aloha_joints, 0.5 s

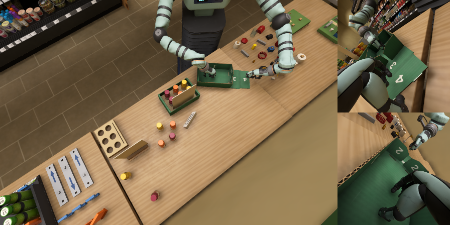R joints 68 31 -62 80 97 -62 -8, 523 14 15, 0 0 -100, 22 98 0, 25, tips 14 12 104, 14 63 105, 5 37 62. L joints 57 50 -39 54 142 -102 -60, 552 290 27, -1 -13 -99, 9 99 -13, 29, tips 13 -11 91, 13 -68 91, 5 -36 63. Torso joints 220. Base. Camera 1104 -210 956, -32 -6 -95, 0 100 -6
[0.986, 0.878, -0.683, 0.944, 2.478, -1.783, -1.045, 0.36, 0.013, -0.011, 0.091, 0.013, -0.068, 0.091, 0.005, -0.036, 0.063, 1.179, 0.542, -1.077, 1.391, 1.690, -1.085, -0.137, 0.31, 0.014, 0.012, 0.104, 0.014, 0.063, 0.105, 0.005, 0.037, 0.062, 0.220, 0.000, 0.000, 0.000]

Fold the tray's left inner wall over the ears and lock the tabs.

[0.992, 0.867, -0.686, 0.919, 2.472, -1.788, -1.055, 0.36, 0.014, -0.011, 0.091, 0.013, -0.068, 0.091, 0.005, -0.036, 0.063, 1.166, 0.529, -1.083, 1.364, 1.682, -1.078, -0.160, 0.62, 0.012, -0.002, 0.104, 0.012, 0.085, 0.104, 0.005, 0.037, 0.062, 0.219, 0.000, 0.000, 0.000]
